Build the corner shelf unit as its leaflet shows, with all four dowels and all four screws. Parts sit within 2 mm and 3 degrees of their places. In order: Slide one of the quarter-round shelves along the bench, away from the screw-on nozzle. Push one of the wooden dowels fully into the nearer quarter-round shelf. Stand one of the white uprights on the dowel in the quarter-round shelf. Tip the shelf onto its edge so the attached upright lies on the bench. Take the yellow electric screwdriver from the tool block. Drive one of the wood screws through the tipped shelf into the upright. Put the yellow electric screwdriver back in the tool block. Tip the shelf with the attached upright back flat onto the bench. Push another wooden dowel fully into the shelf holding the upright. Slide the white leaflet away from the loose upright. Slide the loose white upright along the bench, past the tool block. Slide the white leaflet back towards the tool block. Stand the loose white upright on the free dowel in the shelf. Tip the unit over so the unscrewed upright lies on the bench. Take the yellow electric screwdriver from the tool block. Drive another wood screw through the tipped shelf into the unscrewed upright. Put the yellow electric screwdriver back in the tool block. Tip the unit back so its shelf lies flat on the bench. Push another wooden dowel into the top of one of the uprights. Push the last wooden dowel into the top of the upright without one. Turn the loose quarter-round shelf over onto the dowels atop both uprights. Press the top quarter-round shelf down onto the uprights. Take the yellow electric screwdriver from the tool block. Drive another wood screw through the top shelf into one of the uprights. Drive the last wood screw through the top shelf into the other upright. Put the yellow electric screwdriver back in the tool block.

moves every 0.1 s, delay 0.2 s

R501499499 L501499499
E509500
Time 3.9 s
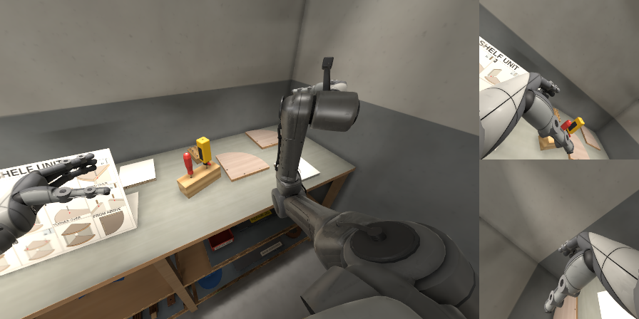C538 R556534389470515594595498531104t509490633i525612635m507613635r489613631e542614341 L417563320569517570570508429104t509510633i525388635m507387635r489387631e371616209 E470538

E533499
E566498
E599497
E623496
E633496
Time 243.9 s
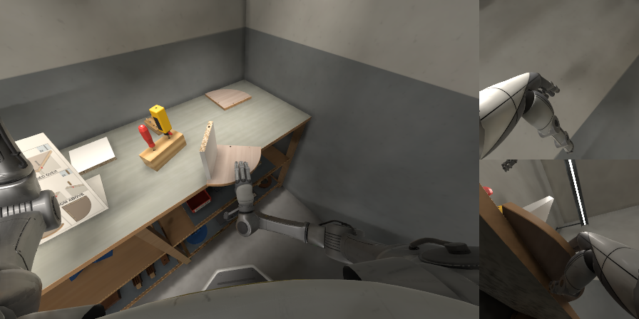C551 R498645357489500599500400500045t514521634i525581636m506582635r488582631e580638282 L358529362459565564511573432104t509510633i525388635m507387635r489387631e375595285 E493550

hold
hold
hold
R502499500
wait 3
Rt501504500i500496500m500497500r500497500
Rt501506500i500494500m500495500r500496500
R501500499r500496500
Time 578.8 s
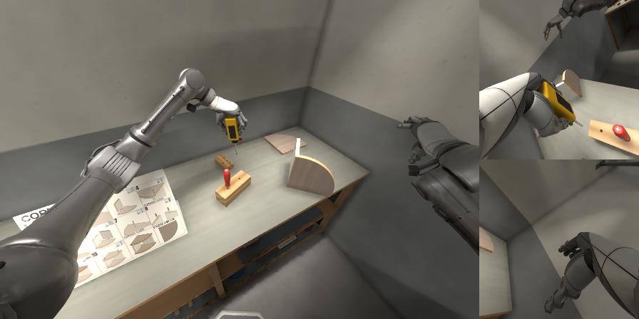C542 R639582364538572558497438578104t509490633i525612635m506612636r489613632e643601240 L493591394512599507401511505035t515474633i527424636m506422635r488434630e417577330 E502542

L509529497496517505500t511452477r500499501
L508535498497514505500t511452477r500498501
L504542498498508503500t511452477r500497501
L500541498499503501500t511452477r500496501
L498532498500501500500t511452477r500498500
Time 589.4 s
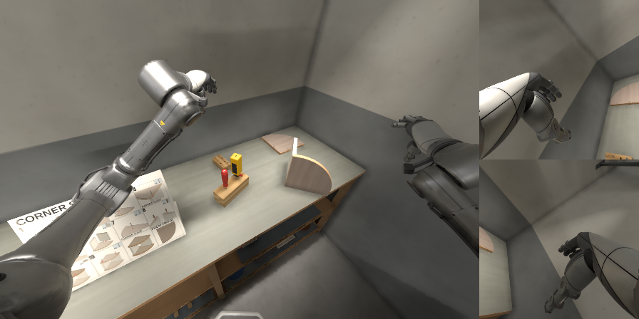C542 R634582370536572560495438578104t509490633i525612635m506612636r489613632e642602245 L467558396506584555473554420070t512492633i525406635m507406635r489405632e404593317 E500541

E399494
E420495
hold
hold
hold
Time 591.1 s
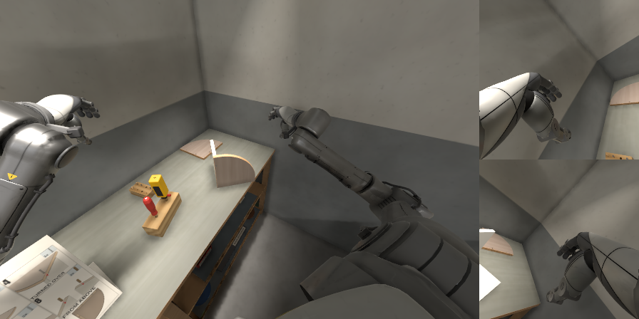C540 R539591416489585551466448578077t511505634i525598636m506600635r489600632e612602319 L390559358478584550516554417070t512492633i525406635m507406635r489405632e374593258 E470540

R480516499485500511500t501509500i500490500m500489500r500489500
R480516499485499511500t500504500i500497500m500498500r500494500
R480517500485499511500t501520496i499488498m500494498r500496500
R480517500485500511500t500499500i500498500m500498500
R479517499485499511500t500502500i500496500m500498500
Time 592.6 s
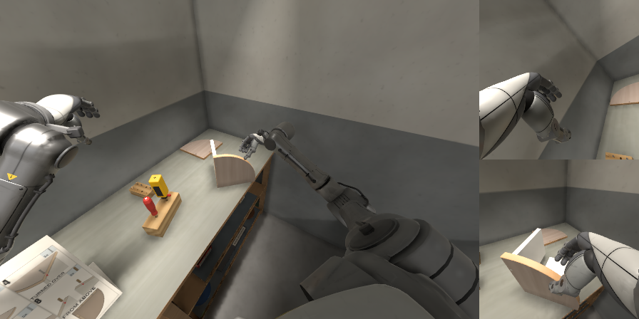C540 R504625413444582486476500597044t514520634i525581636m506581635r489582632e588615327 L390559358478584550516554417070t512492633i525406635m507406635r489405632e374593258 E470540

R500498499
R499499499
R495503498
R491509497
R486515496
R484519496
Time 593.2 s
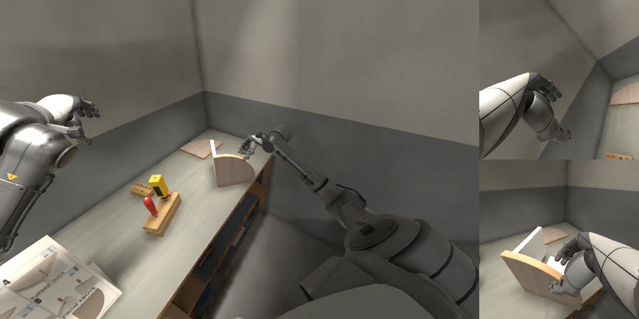C540 R502627413444582487476500597044t514520634i525581636m506581635r489582632e587616327 L390559358478584550516554417070t512492633i525406635m507406635r489405632e374593258 E470540

R483520495
R485519495
R488516495
R491513496
R495507497
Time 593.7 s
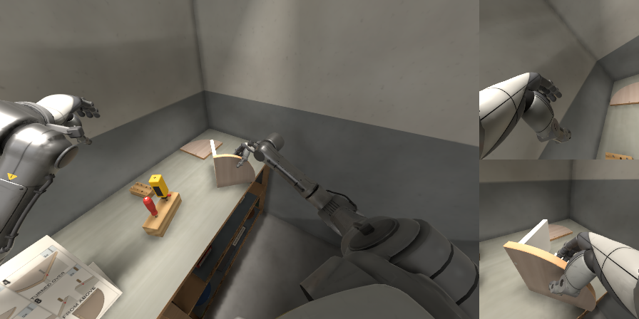C540 R494638411444582486476500597044t514520634i525581636m506581635r489582632e580622325 L391559358478584550516554417070t512492633i525406635m507406635r489405632e374593258 E470540

R498501499
hold
hold
Rt500502500i500497500m500498500r500498500
Rt501506500i500494500m500495500r500494500
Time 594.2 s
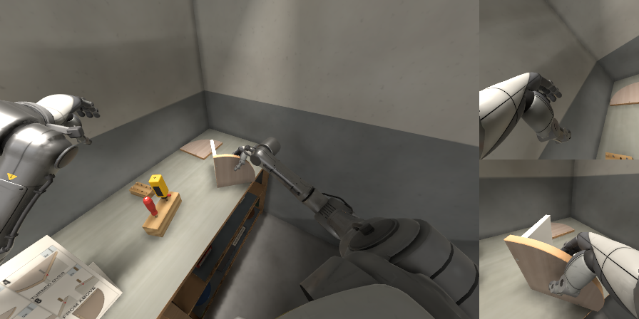C540 R492641411444582487476500597044t514520634i525581636m506581635r489582632e579623324 L390559358478584550516554417070t512492633i525406635m507406635r489405632e374593258 E470540

Ri500494500m500495500
R500499498t501505500i500493500m500495500r500494500
Rt501504500i500493500m500495500r500494500
Rt501504500i500493500m500495500r500494500
Rt501504500i500493500m500495500r500494500
Rt501505500i500493500m500495500r500494500
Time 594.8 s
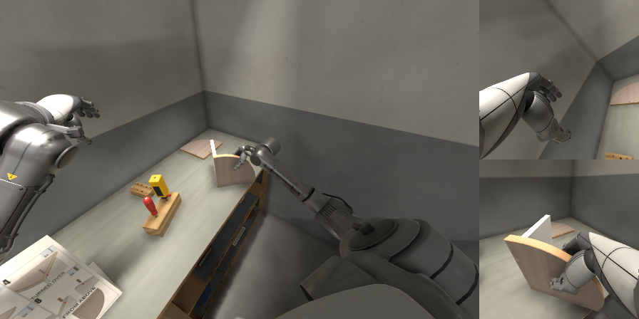C540 R492641411444582487476500597030t515527634i525572636m506574635r489574632e579623324 L390559358478584550516554417070t512492633i525406635m507406635r489405632e374593258 E470540

Rt501505500i500493500m500495500r500494500
Rt501505500i500498499m500495500r500494500
Rt501505500m500495500r500494499
Rt500500499m500495500r500498499
Rt501509498i499492498m500497499r500497499
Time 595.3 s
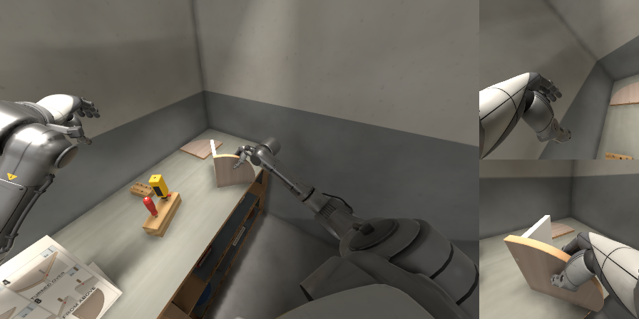C540 R492641411444582487477500597016t516533634i526565637m506566636r489566632e579623324 L390559358478584550516554417070t512492633i525406635m507406635r489405632e374593258 E470540

Rt503528489i497481494m500493496r500495498
Rt506544478i496473488m500488493r500493497
Rt507548473i495471486m500486493r500492497
Rt507548473i496471485
Rt507547473m499486493
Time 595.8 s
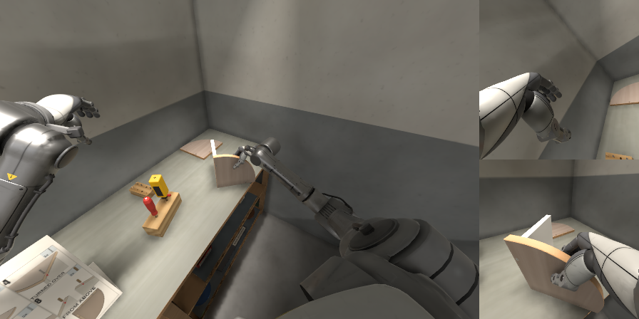C540 R492641411444582487476500597012t516535634i523563636m507564635r489564631e579623324 L391559358478584550516554417070t512492633i525406635m507406635r489405632e374593258 E470540

Rt507547473
Rt506547473
Rt506547473
R500498498501500501500t506547473
R501499493504500501500t506547473
R503500487507500502500t506547473
R505501481510500502500t506546473i496470485
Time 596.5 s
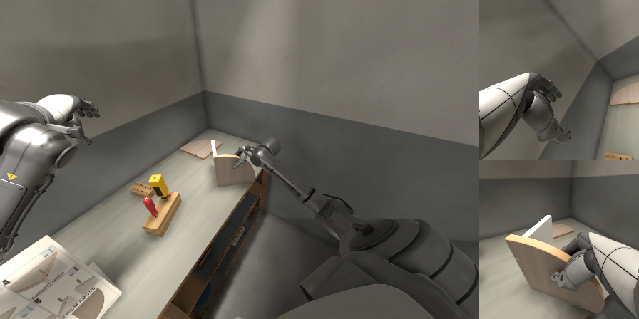C540 R492641410444582488477498597011t516536634i524563636m507564635r489563631e579624324 L390559358478584550516554417070t512492633i525406635m507406635r489405632e374593258 E470540

R505501477513500503500t506546474
R505503476515500503500t506545474i496468484
R505504477515500503500t506545474
R505505478514499503500t505545474
R505506478514499504500t505545474
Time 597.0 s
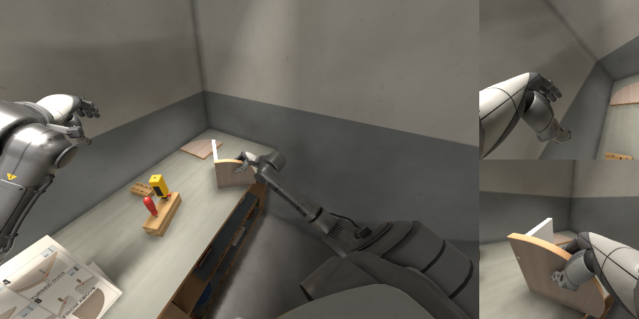C540 R495641402440580506478476594011t516537633i524565636m507564635r489563631e584632310 L391559358478584550516554417070t512492633i525406635m507406635r489405632e374593259 E470540

R505505478514500504500t505545474
R504503477514500503500t505545474
R499501475513500503500t505545474
R495500472512499503500t505545474
R491500469510499503500t505545474i496468484
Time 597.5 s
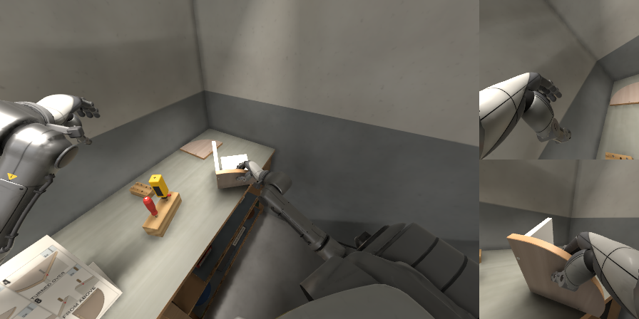C540 R497644392435572525480452585011t516537633i524564636m507564635r489563631e584640290 L390559358478584550516554417070t512492633i525406635m507406635r489405632e374593258 E470540

R488501469508499502500t505545474r500495498
R487502469507498502500t505546474r500497499
R486503470507498502500t505546474
R486503470507498502500t505546474
R486503470507498502500t505546474
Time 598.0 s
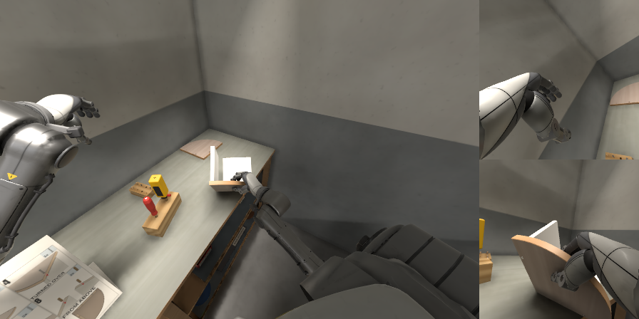C540 R492645378432565536482439577011t516536634i524565636m506563634r489560630e578646271 L390559358478584550516554417070t512492633i525406635m507406635r489405632e374593259 E470540

R486503470507497502500t505546473
R487503469507497502500t505546474m499488495
R488505470508497502500t505547474
R489508471509498502500t505547474
R494514475511498503500t505547473r500498500
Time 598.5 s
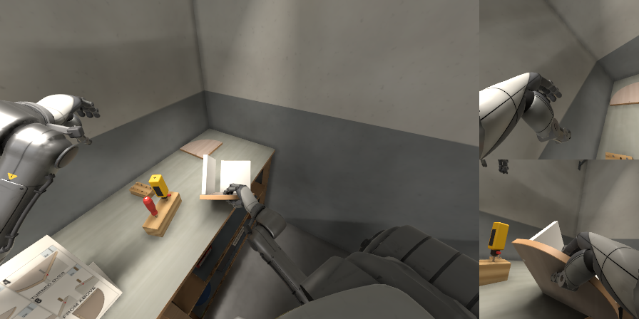C540 R485648362430557543484428567012t516536634i524565636m505562634r489560630e571648251 L390559358478584550516554417070t512492633i525406635m507406635r489405632e374593259 E470540

R498518480514498503500t505547473
R502521485515498503500t504547474r500497499
R503522487514498504500t504547473r500496499
R503521490514499504500t504547473
R502520492514499503500t504547473
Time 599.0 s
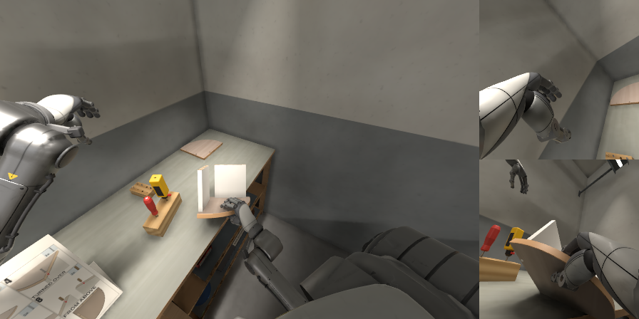C540 R484656353427542553487414550011t516536634i524564636m505562634r489561631e570647243 L390559358478584550516554417070t512492633i525406635m507406635r489405632e374593259 E470540

R502519493514499503500t504547474i495470485r500494498
R502519493514499504500t504547474
R502519494513499504500t504547473
R502519495513499504500t504547473i494471485
R502519496514499504500t504548473i494472486
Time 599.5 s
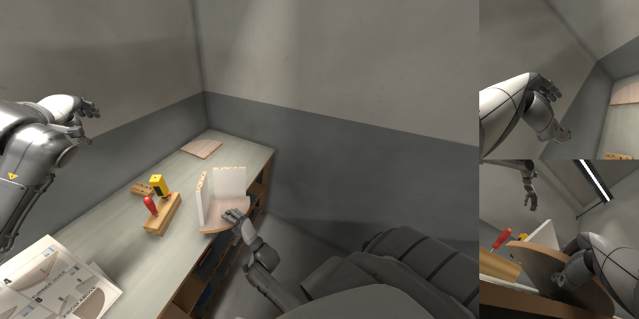C540 R485666349424521562494404526011t516535634i526563636m505563634r489562632e569648246 L390559358478584550516554417070t512492633i525406635m507406635r489405632e374593259 E470540

R501519498514500504500t504548473m500489495
R500515499511500503500t504548473
R500511500508499502500t504548473r500492497
R500505500505499501500t504548473
Rt504548473
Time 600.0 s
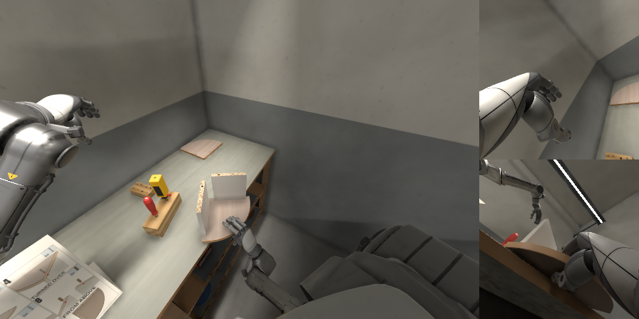C540 R485675346424502565499400502011t516535634i526562636m505563635r489563632e563650257 L390559358478584550516554417070t512492633i525406635m507406635r489405632e374593259 E470540

Rt504547473m500488494
Rt504547473
Rt504547473
Rt504547473
R500500500t504547473
R500501501t503547473r500491496
Rt503547473
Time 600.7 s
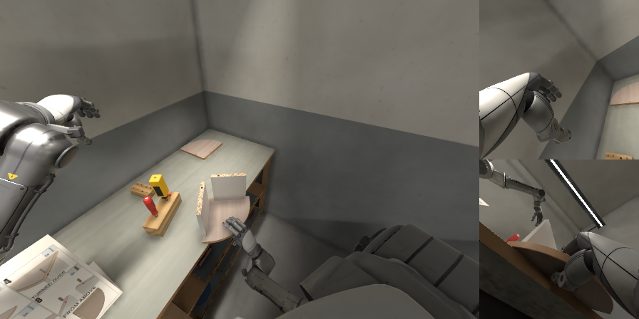C540 R485676347424500564500400499011t516536634i526563636m506563635r489563632e562650260 L390559358478584550516554417070t512492633i525406635m507406635r489405632e374593259 E470540

Rt503547474i494471485
Rt503547474
Rt503546474
R501499499500500500500t503546474
Rt503546474
Rt503547474
Rt503547474
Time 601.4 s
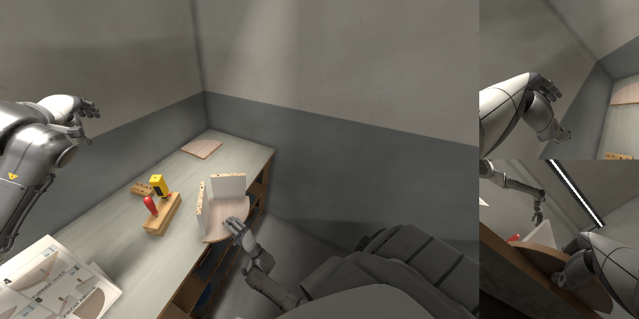C540 R485676347424500564499400499011t516536634i526563636m506563635r489563632e562650261 L390559358478584550516554417070t512492633i525406635m507406635r489405632e374593259 E470540

Rt501530487i497482492m500492497r500495498
Rt500505499i499497499m500499500r500499500
Rt500499500i500501500m500501500r500501500
hold
R500500500t500500499i500501500m500501500r500501500
Rr500501500
Rt500497499i500503499m500504499r500504499
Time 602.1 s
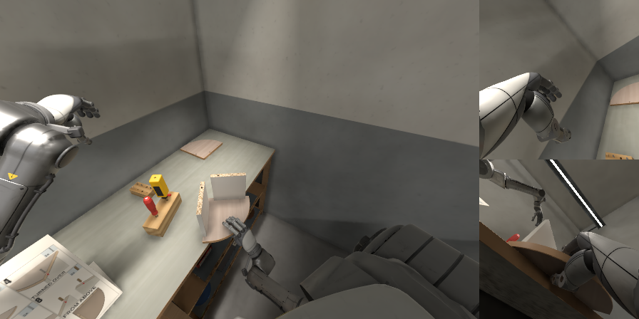C540 R485676347424500564500400499016t516533634i526565636m506565635r489565632e562650261 L390559358478584550516554417070t512492633i525406635m507406635r489405632e374593259 E470540

Rt499494500i499508499m500509499r500507499
Rt499492501i499512499m500512500r500511499
Rt499491501i499511500m500512501r500511500
Rt498491501i500510500m500510501r500511500
Rt499493500
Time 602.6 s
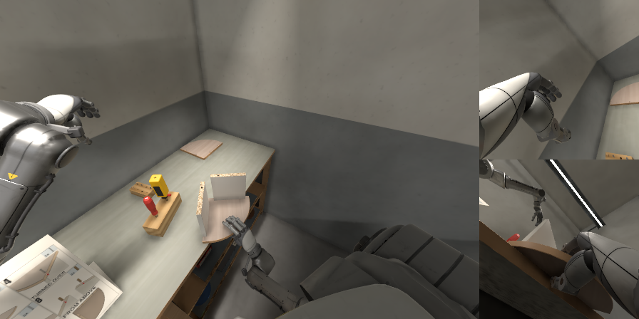C540 R485676347423500564500400499029t515528634i525573635m506574635r489572631e562650261 L390559358478584550516554417070t512492633i525406635m507406635r489405632e374593259 E470540

hold
hold
Rm501500500r500501500
hold
hold
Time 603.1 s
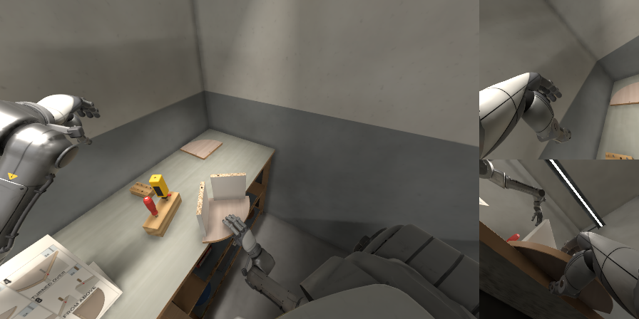C540 R485676347423500564500400499048t513519634i525583635m506583636r489583631e562650261 L390559358478584550516554417070t512492633i525406635m507406635r489405632e374593259 E470540

hold
R508499493499500501500
R516500486
R526499478e522496484
R531495474e529493480
R530481475
R523466479
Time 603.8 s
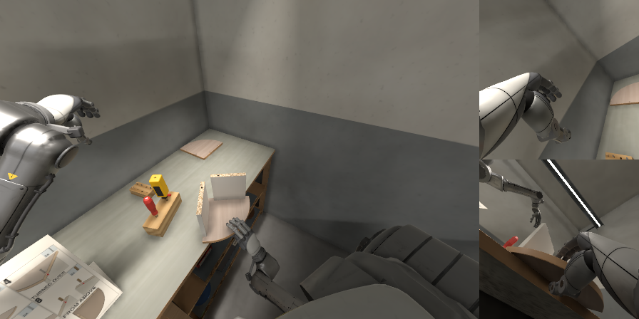C540 R493676341424500564500400500048t513519634i525583635m507583636r489584631e571648253 L390559358478584550516554417070t512492633i525406635m507406635r489405632e374593259 E470540

R516454486
R511447491
R507444497499500499500
R503444503498501497500
R498445513495503494500
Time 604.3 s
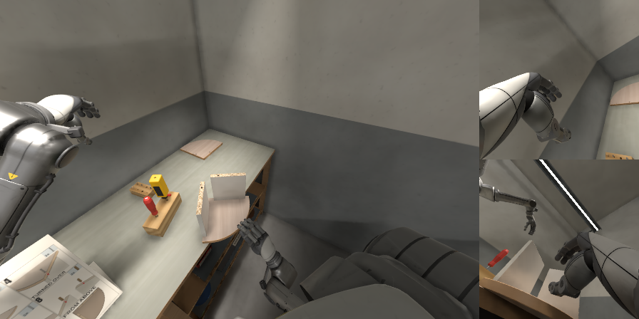C540 R503655333423501564499400501048t513519634i525583635m507583636r489584631e584641237 L390559359478584550516554417070t512492633i525406635m507406635r489405632e374593259 E470540

R493448522492505492500
R488454529490506489500
R485461534489506487500
R484465537488506487500
R484467538488507487500
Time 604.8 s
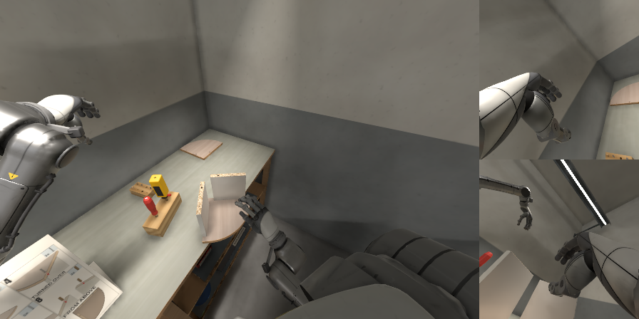C540 R499630344430522567484402515048t513519634i525583635m507583636r489584631e585641236 L390559359478584550516554417070t512492633i525406635m507406635r489405632e374593259 E470540

R483468538488507487500
R482468538488507487500
R482468538488506487500
R482468538488506486500
R482468539488507486500
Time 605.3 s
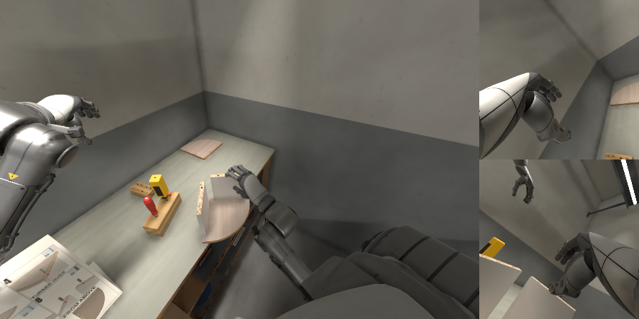C540 R491616362444550566466413537048t513519634i525583635m507583636r489584631e576647256 L390559359478584550516554417070t512492633i525406635m507406635r489405632e374593259 E470540

R482467539488507486500
R481467539488507486500
R482467538488506486500
R482468538488506487500
R483470535489506487500
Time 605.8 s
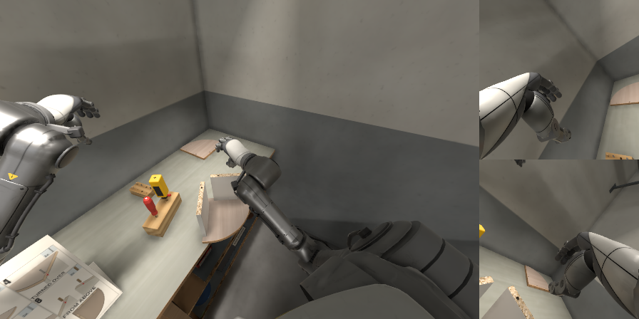C540 R483602382467575557452435559048t513519634i525583635m507583636r489584631e560642302 L390559358478584550516554417070t512492633i525406635m507406635r489405632e374593259 E470540

R486475528491505490500
R491482519494503493500
R496490509497502496500
hold
hold
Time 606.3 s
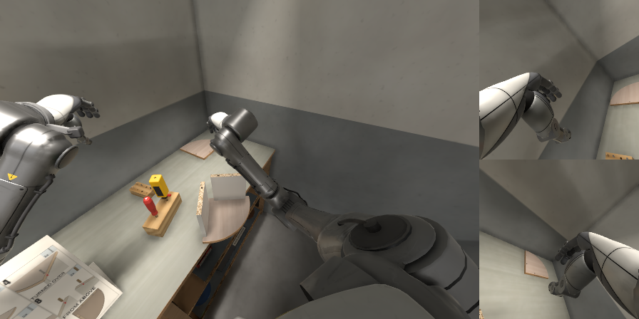C540 R476589398488589543447457573048t513519634i525583635m507583636r489584631e543623332 L391559358478584550516554417070t512492633i525406635m507406635r489405632e375593258 E470540

hold
R500499499
hold
B501497498
B505488494
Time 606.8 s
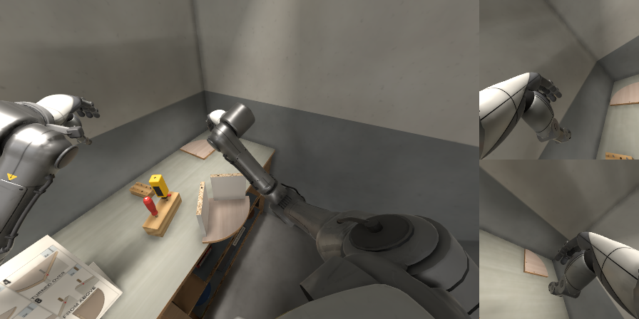C540 R475589399490590543447459574048t513519634i525583635m507583636r489584631e542621333 L391559358478584550516554417070t512492633i525406635m507406635r489405632e374593258 E470540

B511475487
B517463481
B521453476
B523446472
B524443471
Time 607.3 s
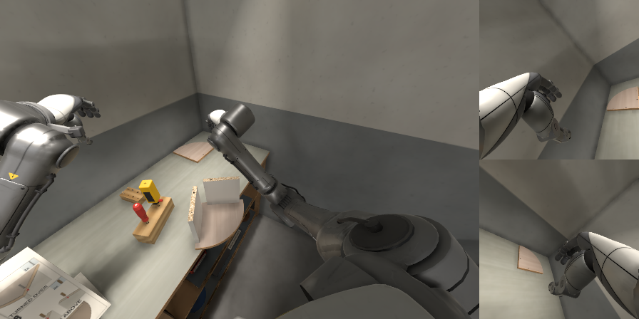C540 R476588400490590543447459574048t513519634i525583635m507583636r489584631e544622336 L391559359479583551516554418070t512492633i525406635m507406635r489405632e376593261 E470540

B523445472
B522450473
B518457477
B514468483
B509480489
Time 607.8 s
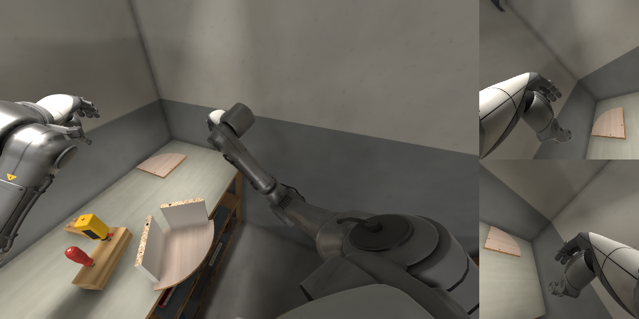C540 R475589398489590543447459574048t513519634i525583635m507583636r489584631e541621333 L391559358478584550516554417070t512492633i525406635m507406635r489405632e374593258 E470540

hold
hold
hold
hold
hold
